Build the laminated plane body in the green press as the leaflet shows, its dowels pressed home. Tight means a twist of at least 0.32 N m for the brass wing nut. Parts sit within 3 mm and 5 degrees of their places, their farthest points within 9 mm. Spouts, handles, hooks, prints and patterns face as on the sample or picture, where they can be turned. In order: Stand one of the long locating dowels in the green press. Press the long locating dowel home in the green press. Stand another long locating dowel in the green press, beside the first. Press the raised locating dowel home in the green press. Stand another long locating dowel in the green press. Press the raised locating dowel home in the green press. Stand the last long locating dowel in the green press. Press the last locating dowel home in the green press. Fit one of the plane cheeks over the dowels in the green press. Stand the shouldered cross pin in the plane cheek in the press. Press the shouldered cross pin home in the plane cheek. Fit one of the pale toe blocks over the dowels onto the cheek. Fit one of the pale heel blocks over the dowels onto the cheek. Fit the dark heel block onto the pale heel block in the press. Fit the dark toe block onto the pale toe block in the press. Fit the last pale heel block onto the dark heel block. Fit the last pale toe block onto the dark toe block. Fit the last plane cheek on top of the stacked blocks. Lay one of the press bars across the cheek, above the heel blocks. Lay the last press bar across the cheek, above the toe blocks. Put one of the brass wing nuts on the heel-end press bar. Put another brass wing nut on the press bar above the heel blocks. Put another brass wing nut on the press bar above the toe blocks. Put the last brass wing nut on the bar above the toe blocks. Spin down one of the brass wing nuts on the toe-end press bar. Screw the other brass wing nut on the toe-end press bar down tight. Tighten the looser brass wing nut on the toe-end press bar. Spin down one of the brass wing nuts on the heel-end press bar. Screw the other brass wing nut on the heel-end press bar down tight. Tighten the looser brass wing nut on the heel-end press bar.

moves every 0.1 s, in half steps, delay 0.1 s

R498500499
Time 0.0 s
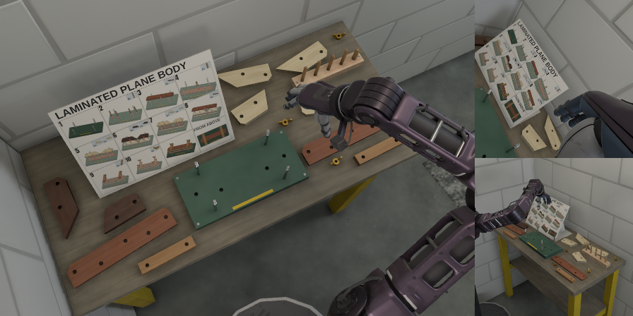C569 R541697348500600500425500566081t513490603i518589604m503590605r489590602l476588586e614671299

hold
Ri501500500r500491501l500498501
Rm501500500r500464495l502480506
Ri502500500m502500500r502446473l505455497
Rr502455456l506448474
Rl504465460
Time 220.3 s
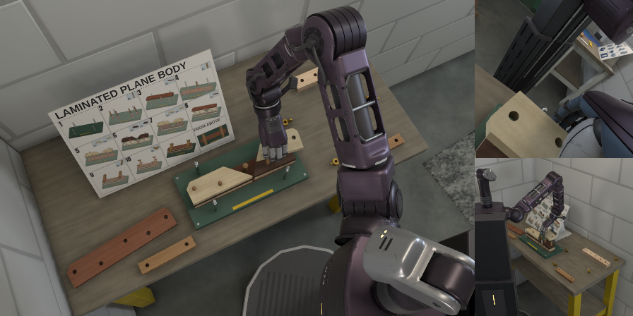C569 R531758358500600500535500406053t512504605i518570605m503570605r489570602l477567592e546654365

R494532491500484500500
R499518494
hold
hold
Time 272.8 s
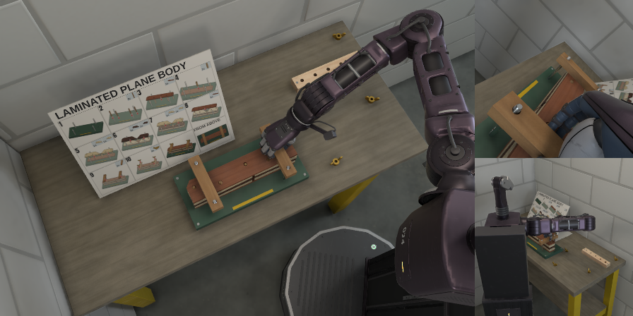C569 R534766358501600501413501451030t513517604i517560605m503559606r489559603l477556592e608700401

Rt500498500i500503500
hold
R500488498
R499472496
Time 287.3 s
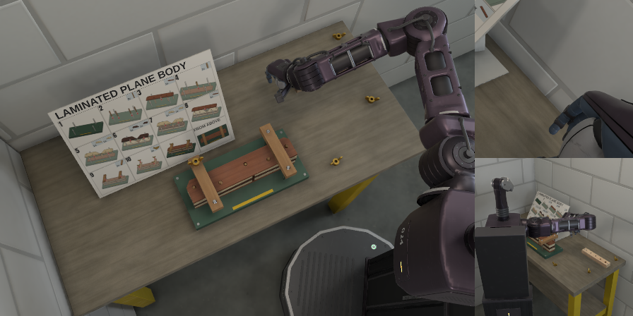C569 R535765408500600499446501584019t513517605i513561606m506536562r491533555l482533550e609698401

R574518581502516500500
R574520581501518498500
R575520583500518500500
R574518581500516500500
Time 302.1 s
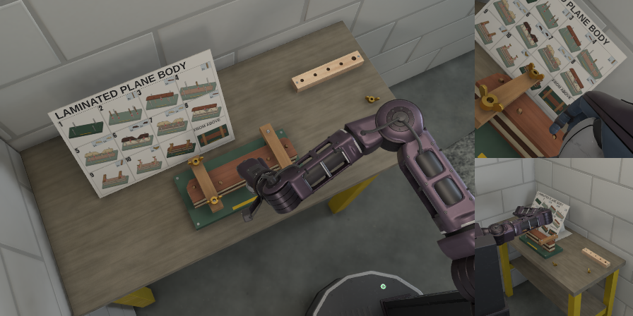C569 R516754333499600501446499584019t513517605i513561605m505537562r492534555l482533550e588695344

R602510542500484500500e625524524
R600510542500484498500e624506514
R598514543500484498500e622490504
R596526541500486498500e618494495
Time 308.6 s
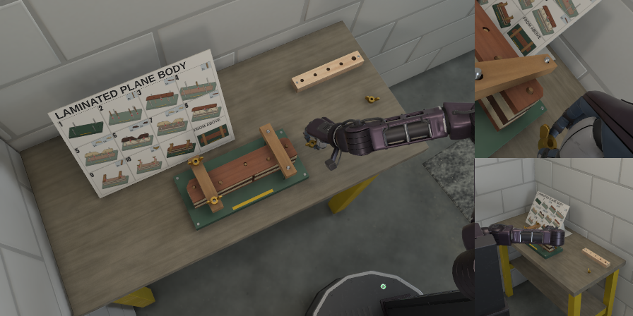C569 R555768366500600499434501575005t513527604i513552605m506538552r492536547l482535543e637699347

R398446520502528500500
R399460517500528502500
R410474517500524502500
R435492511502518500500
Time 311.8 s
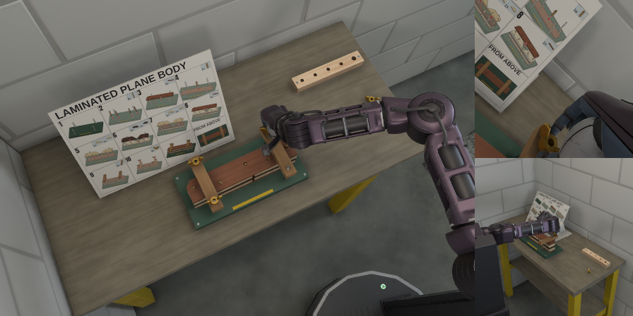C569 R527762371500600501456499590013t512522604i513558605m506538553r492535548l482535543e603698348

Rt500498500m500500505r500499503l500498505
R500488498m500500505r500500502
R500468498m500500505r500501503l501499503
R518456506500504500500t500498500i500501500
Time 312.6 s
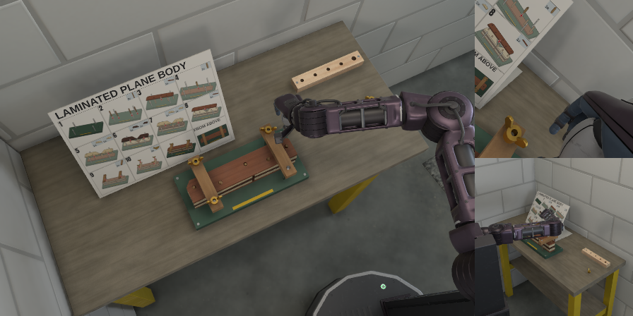C569 R538754376500600501463499593019t512517604i513561605m506537562r492534555l482532550e612698349

R601534546500520500500
R601536546500520500500
R599534547500520500500e560506492
R600534549500520498500e561512488
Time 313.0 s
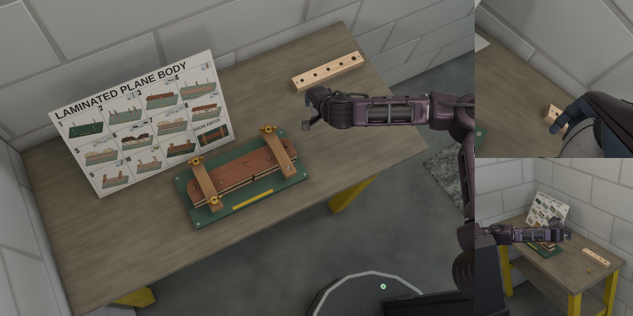C569 R558762386500600501476499597019t512517604i513561605m506537562r492534555l482532550e627700349

R599534547500520500500
R599536547500522500500
R599536547500522500500
R599534547500520500500
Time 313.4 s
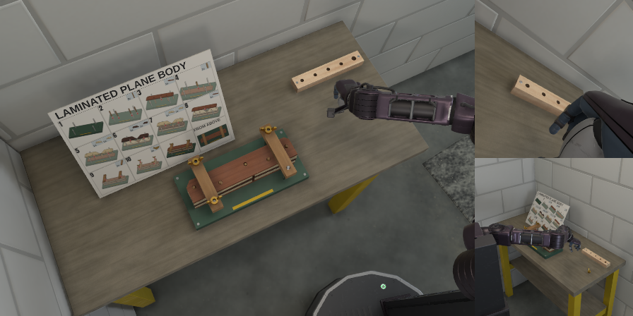C569 R579769396500600500491500600019t512517604i513561605m506537562r492534555l482532550e639702346

R597532545500520500500
R594532544502520500500
R588530541502518500500e522520489
R571524533500514500500
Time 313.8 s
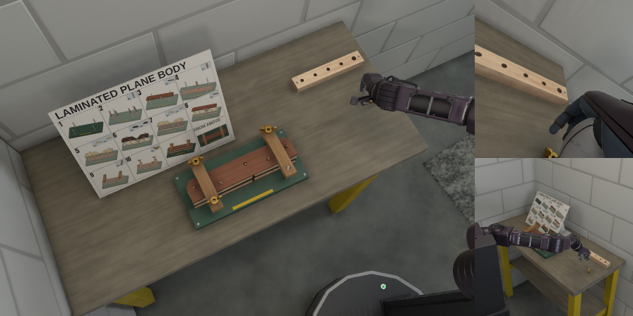C569 R599776406500600500505500600019t512517604i513561605m506537562r492534555l482532550e646703344

R551518523500510500500
R527508512501506498500
R511502504
hold
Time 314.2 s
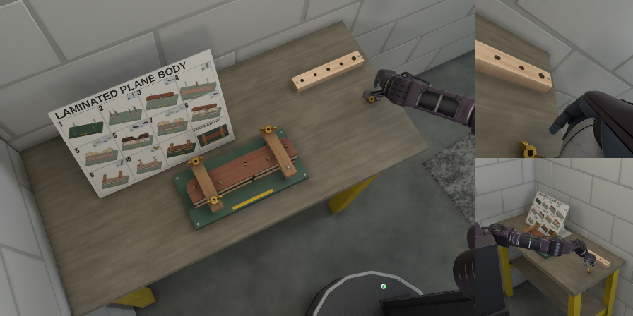C569 R609779411500600500512500599019t512517604i513561605m506537562r492534555l482532550e649706342

R499498496500500500500
hold
R499502496
R498516499
R498530499500498502500
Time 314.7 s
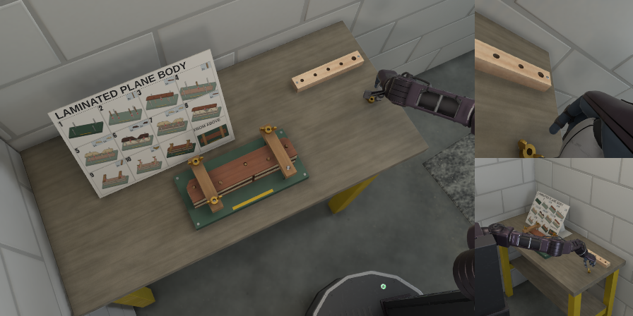C569 R609780410500600500512500599019t512517604i513561605m506537562r492534555l482532550e649706342

R498536499
R497536497
R497534497
R497528497
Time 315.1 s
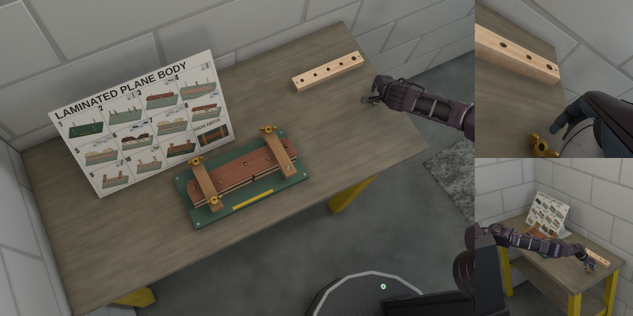C569 R608788410499600500511500599019t512517604i513561605m506537562r492534555l482532550e646711342

hold
R500504498
hold
Rt500505500i500495500
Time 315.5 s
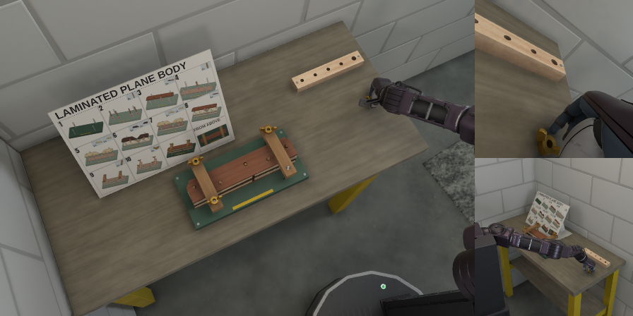C569 R608791411499600500511500599019t512517604i513561605m506537562r492534555l482532550e645712342

hold
Ri500495500
Rt500504500i500495500
Rt500503500i500495500
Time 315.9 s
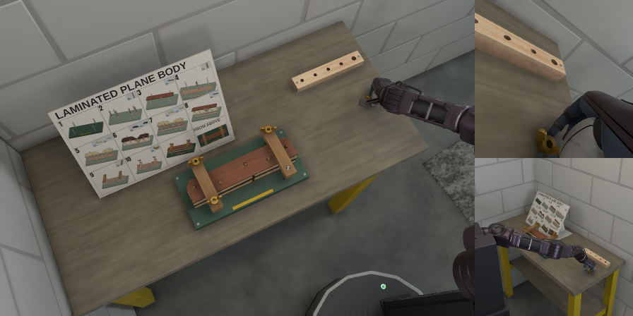C569 R608791411499600500511500599012t512522604i513556605m506537562r492534555l482532550e645712342

Rt500503500i500494500
Rt500503500i500494500
Ri501496499
Rt501508498i502491497m500500499r500500499l500501499
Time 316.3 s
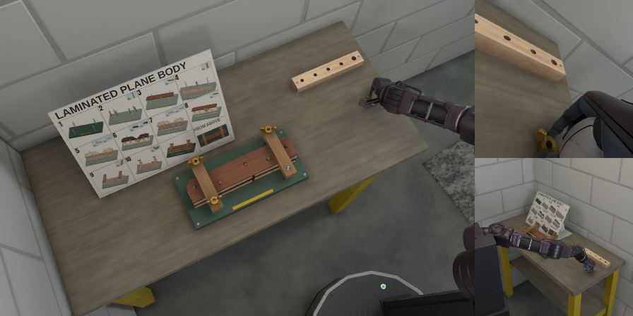C569 R608790411499600500511500599009t512523605i513553606m506537562r492534555l482532550e645712342

Rt501514496i502487495m500500497r500500497l501500498
Rt502515495i502486495
Rt501516495i502485495m500500497l501500498
Rm500500497r500500498l501500498
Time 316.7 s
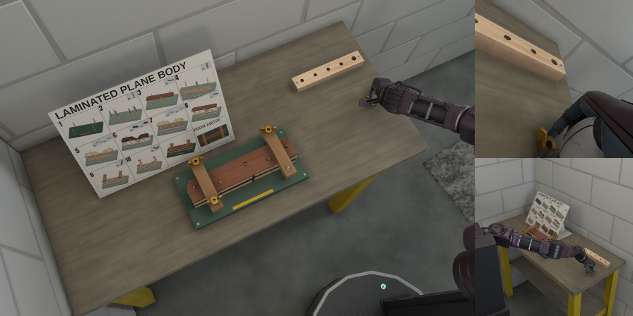C569 R608791411499600500511500599006t513525604i513551605m506537560r492534553l483533548e645712342

Rr500500498
Rm500500497r500500498l500500498
R499496496
R499480496m500500498r500500498l500500498
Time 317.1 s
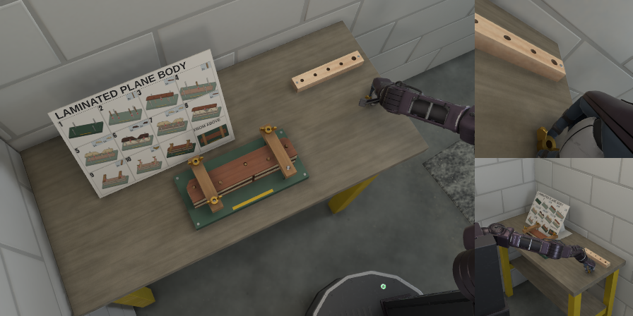C569 R608790411499600500511500599006t513525604i513551606m506537556r492534551l483533546e645712342

R494464491m500500498r500500498
R473458473500494500500
R450460454500486500500m500500498r499501498l500501499
R434464439500482500500
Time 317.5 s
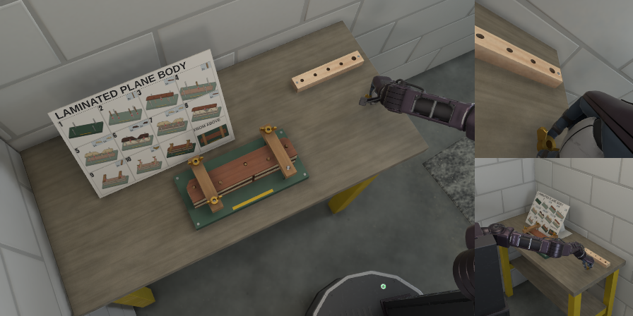C569 R605784407499600500508500600006t513525604i513551606m506537554r492534549l483533544e648709342

R426466431500480500500
R424466427498478500500
R422466428498478500500m500501499r500501499l500501499
R424466427500478500500e483494508
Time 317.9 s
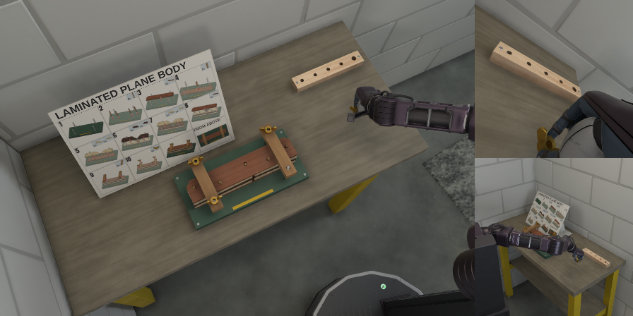C569 R590777394499600500493500600006t513525604i513551606m506537553r491534548l482534544e648704342

R421466426500478500500e479498509
R424466427500480500500
R422466428500478500500
R422466428500478500500
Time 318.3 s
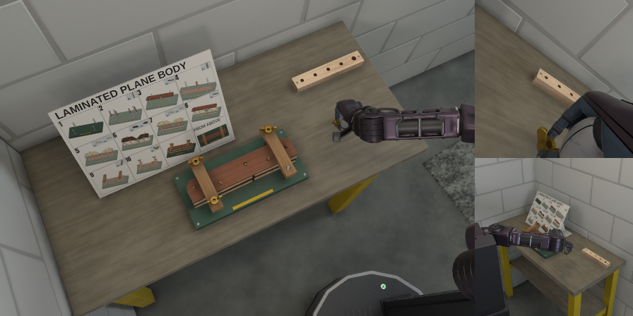C569 R575770379499600500479499598007t513525604i513551606m506538552r492535547l482535543e645703344

R421466426498478500500
R422466428498478500500e440478516
R424466427500480500500e434462517
R424466427500482500500e424464516
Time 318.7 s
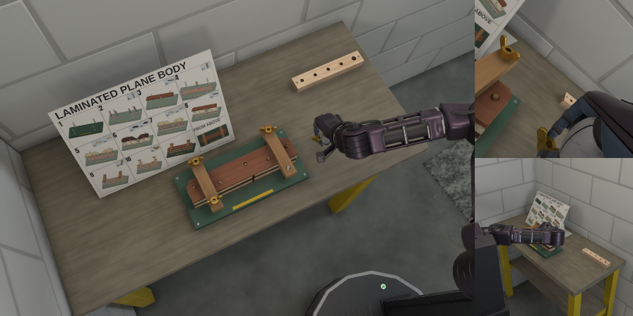C569 R559763365499600500464500593007t513525604i513551606m506538552r492535547l482535543e635700347

R424468427500486498500
R428470430500492500500
R438480438
R458494452
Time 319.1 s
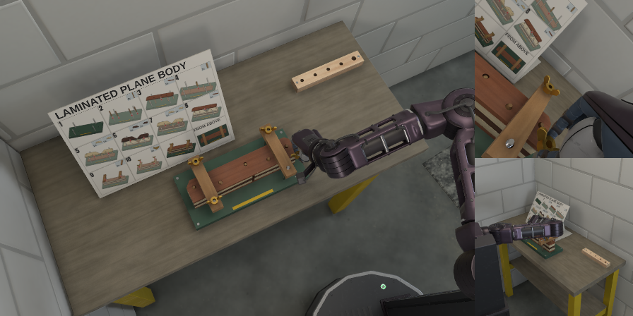C569 R544757351500600500456500590007t513525604i513551606m506538552r492535547l482535543e620696349

R479506470
R494508485
hold
hold
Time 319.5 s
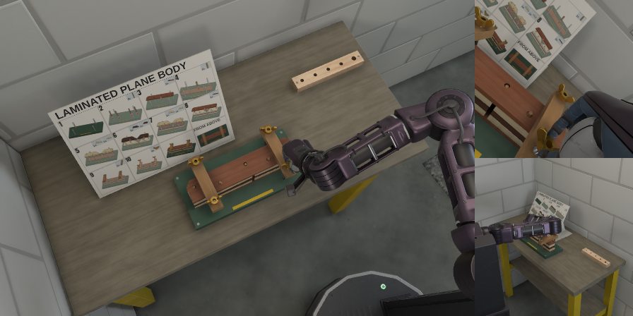C569 R540758346500600500456500590007t513525604i513551606m506538552r492535547l482535543e612696349

hold
R500506498502500500500
R498512499504500499500
R498516499
R500512498
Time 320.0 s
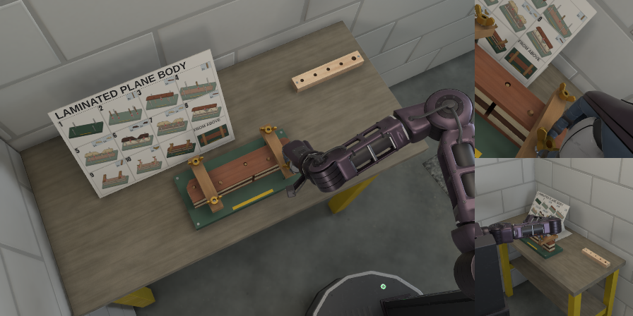C569 R540759346500600501456499590007t513525604i513551606m506538552r492535547l482535543e611696349

R501510498
R501506498
R500504498
hold
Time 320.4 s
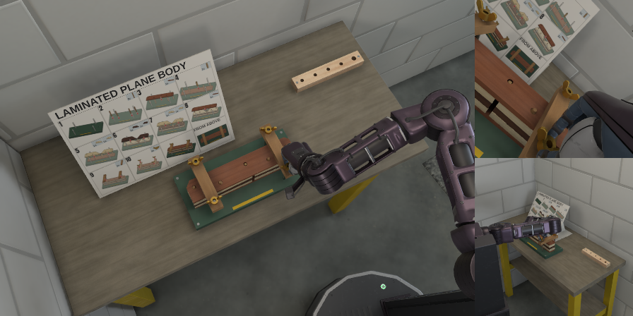C569 R540761346500600501456499590007t513525604i513551606m506538552r492535547l482535543e610696349

hold
R500500498
hold
hold
hold
R500500498
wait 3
Rt501514496r500501500
Rt500507498i501493498
Rt500499500i500501500r500499500
Rt500498500i500502500r500499500
Rt500496500i500504500
Rt500493500i500508500m500499502r500500501l500500501
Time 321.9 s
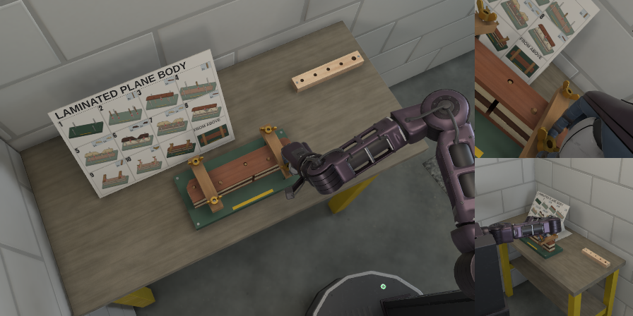C569 R540762346500600501456499590010t513523604i513553606m506538552r492535547l482535543e610696349

Rm500500504r500499505l500499503
Rt500498500i500504499m499500505r500499504l501498504
Rm499500505l501499504
R500488498m499500505r500501503l500500503
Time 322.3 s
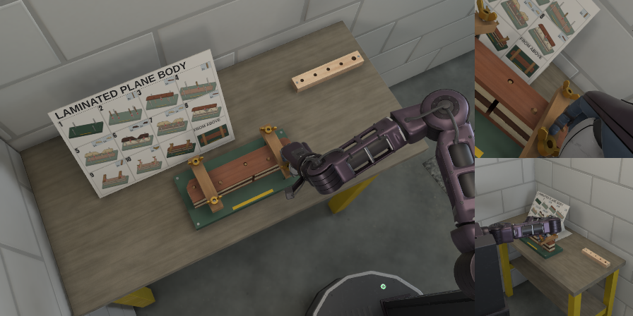C569 R540762346500600501456499590018t513518604i513560605m505538557r492534551l482533546e610696349

R501474498m500499502r500501503l500500503
R501466498m500500502l500500501
R501466498m500500502r500500502l500500501
R500474498l500500501
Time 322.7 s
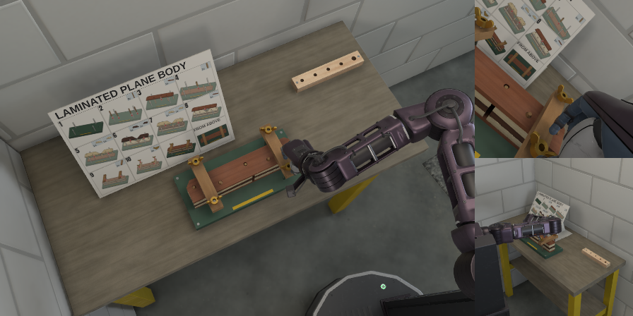C569 R540756346500600502456499590017t513519604i513560605m505537560r492535554l482533549e612696349

hold
Rm500500501r500499501
hold
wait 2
Rt514506500i500508501m500500507r500500502
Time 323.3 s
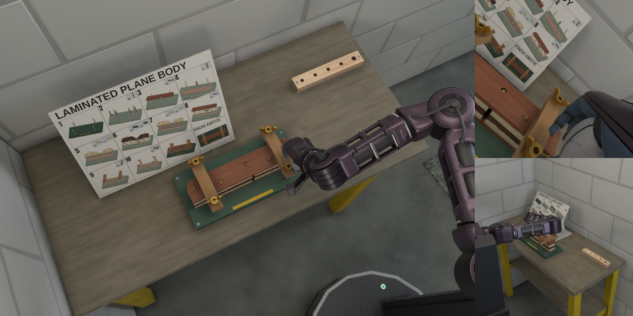C569 R540754346500600501456499590017t513519604i513560605m505537562r492534555l482533550e612695349

Rt535523493i501531497m499510529r499500516l500499507
Rt543540480i503547487m498547543r497525541l497507527
Rt530552466i507550477m499584522r494568538l488539537
Rt504550463i507529483m500583495r494585512l484566518
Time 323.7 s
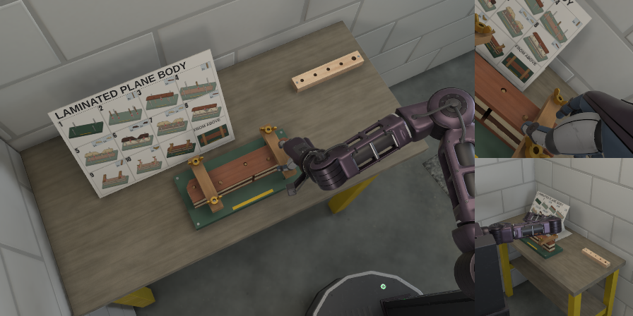C569 R540754346500600501456499590020t552544595i514596600m504559601r490540585l483534566e612695349

Rt491534474i507513490r496565490l485562497
Rt495514488i503502498m500517488l491533488
Rt495501500i498491509m500496504r500504496l498509493
Rt496487509i493464521m499461519r501477512l500493505
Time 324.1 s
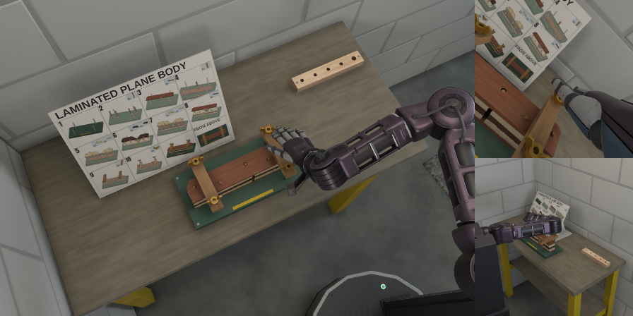C569 R540754346500600501456499590025t552585563i522616586m504628587r485618586l464598576e612695349

Rt487475511i493439521m500423504r504435508l507466512
Rt478465506i495439512m501420472r506423481l515439494
Rt473464498i499455500m502447457r505441460l515444473
Rt480474494l516469464
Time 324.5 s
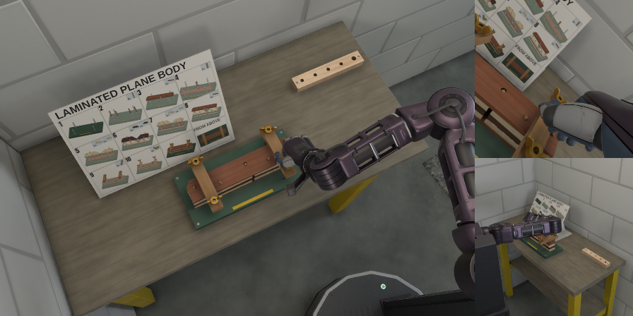C569 R540754346500600501456499590000t534558574i513556608m504544584r490546587l467547583e612695349

Rt489487495l507494476
Rt495495496i501496499r500499494
R500498498502496501500t498499499r500500495l500500497
R501496494505488505500t499499499
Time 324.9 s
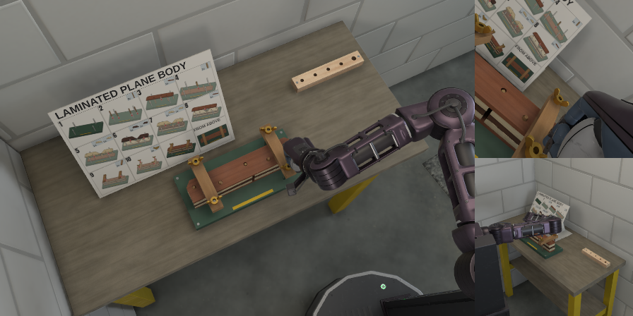C569 R540754346500600502456498590000t519539568i514542605m505537563r491534559l481533551e612695349

R500496492508480508500t499499499
R499494488509472512500e524468498
R499494488510468516500i500499500
R501496487510466516500
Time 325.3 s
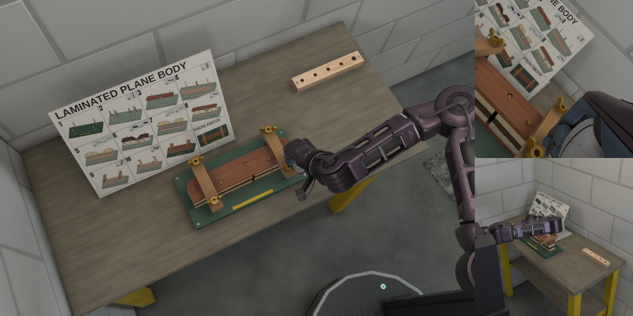C569 R539753345492599507443490582000t518537567i515541605m505536563r491534555l481533551e615693349

R499498488510464516500
R501502487510464516500
R500504490510468516500
R500504490508472515500
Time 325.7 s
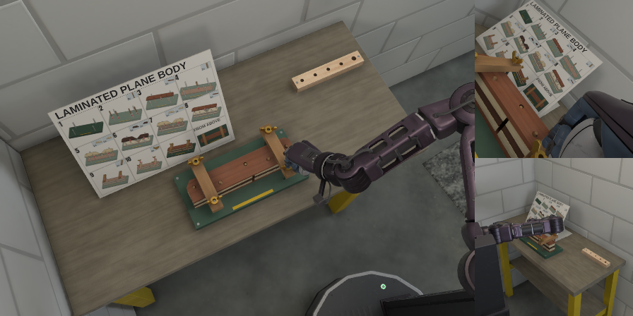C569 R539754343479597510427477564000t518537567i515540605m505536563r491534555l481533551e622689349

R500504492505480511500
R501502494501488506500
R499502496500496502500
R498500499
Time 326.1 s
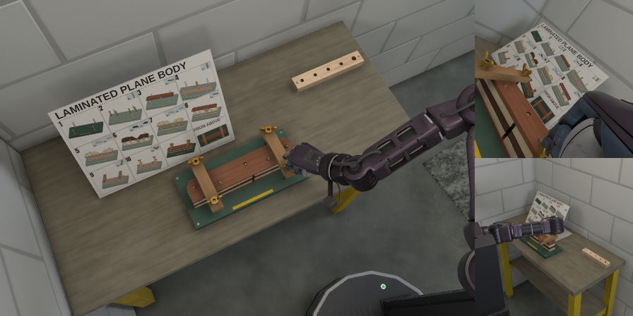C569 R539754342471595510421471554000t518537567i515540605m505536563r491534555l481533551e626689349

hold
hold
hold
R500512498e500512500
R500524498498502500500
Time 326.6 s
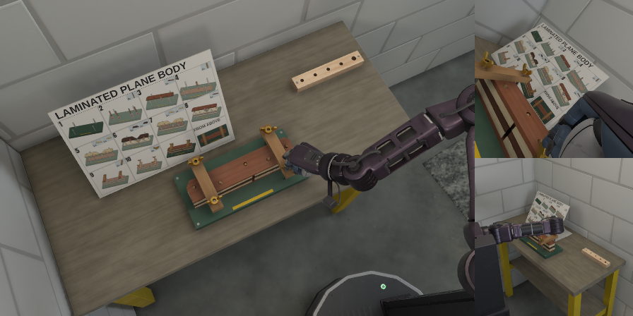C569 R539754342471595510421471554000t518537567i515540605m505536563r491534555l481533551e625689349

R500526498
R496520501500500500500
R484514510
R472504521
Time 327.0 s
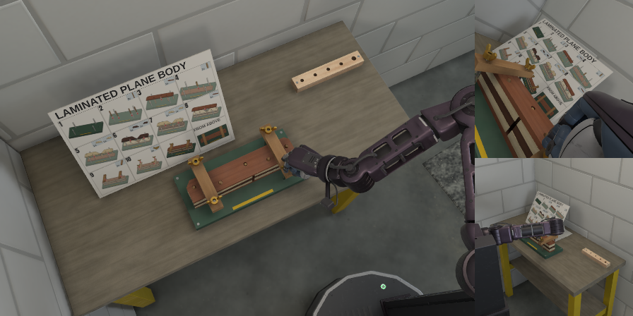C569 R538759342471595510421471555000t518537567i515540605m505536563r491534555l481533551e624691349

R483500535
R506500542
R531500534
R545500518i499503501
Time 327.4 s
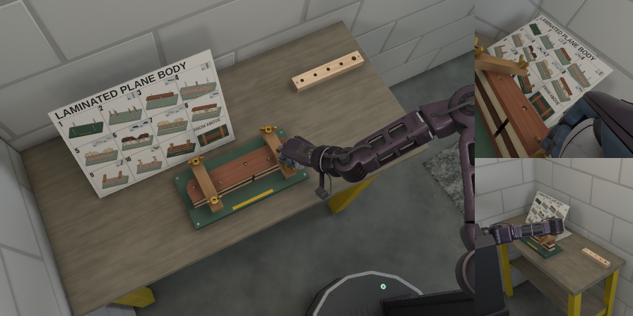C569 R536760349471595509421471554000t518537567i515538604m505536563r491534555l481533551e623691349

R548500495i499502501
R544500477
R523498460
R501500451
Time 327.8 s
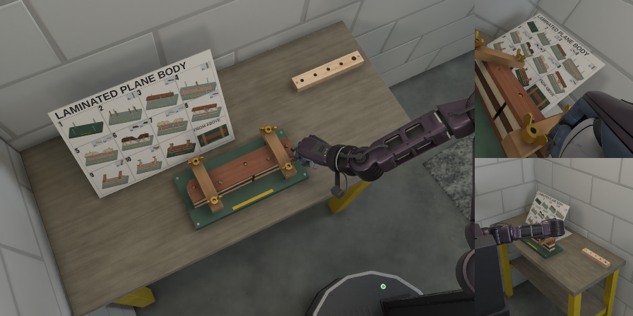C569 R546760347471595510422471555000t518537567i514543605m505536563r491534555l481533551e631689348

R475500456i500498499
R458500471
R449500491i500499500
R451500509
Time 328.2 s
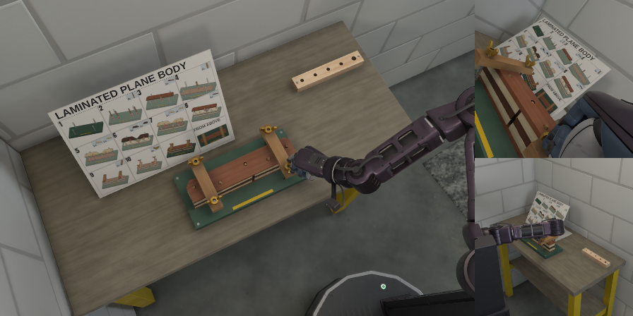C569 R541760342471595510421471555000t518537567i515538604m505536563r491534555l481533551e626691349

R466500531i500501500
R485500542i499503501
R512500542i499505502
R534500531i499506502
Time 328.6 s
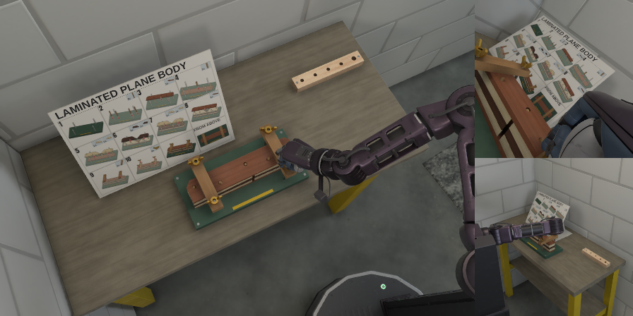C569 R535760348471595509421471554000t518537567i515537603m505536563r491534555l481533551e622692349

R548498511
R550498493
R538500471i499503501
R523500456e514506499
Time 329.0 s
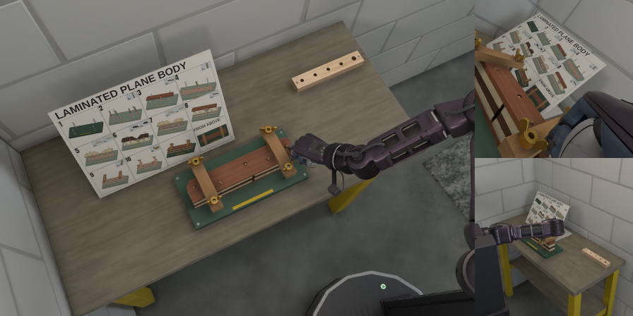C569 R544760350471595510421471555000t518537567i514541605m505536563r491534555l481533551e630689348

R495500452e488516503
R472500459i500498500
R453500476
R447500494
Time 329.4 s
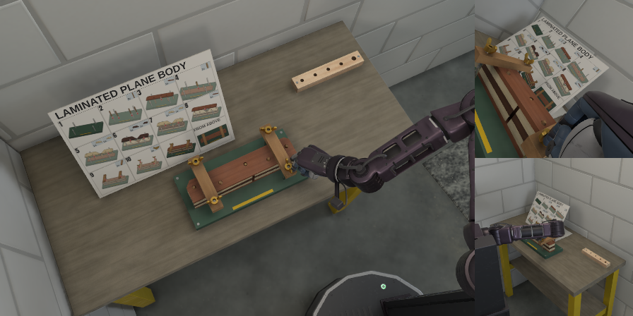C569 R543760342471595510422471555000t518537567i514542605m505536563r491534555l481533551e629691349

R454500515i500501500
R467500534i500502501
R494500543
R520500541i499503501
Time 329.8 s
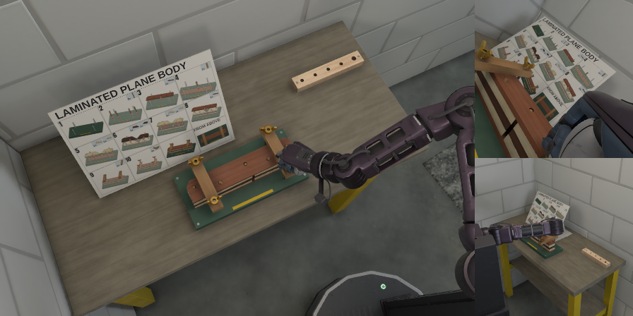C569 R535760346471595509421471554000t518537567i515539604m505536563r491534555l481533551e622693349

R539500526i499501500
R547500508
R546498485i499502501
R538498469
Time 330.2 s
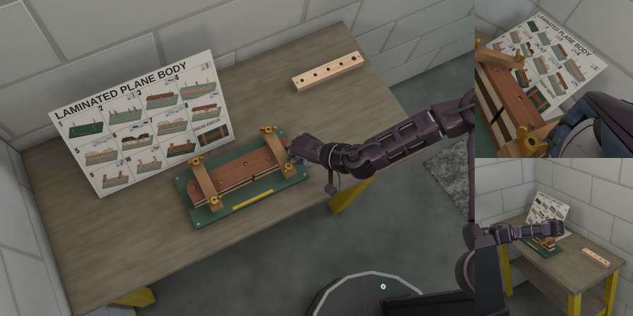C569 R542761350471595510421471555000t518537567i514540604m505536563r491534555l481533551e628691348

R514498456
R489500451
R467502465i500499500
R457502481i500499500
